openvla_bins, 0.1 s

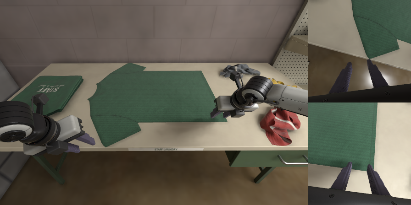R 287 55 661, 0 35 94, 100 0 0, 45. L -239 146 511, 10 43 90, 89 -44 11, 45. Base. Head 0 40. Camera 1335, 0 -77 -64

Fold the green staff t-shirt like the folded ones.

128 128 128 128 128 128 91 134 124 129 131 131 140 90 128 128 128 128 128
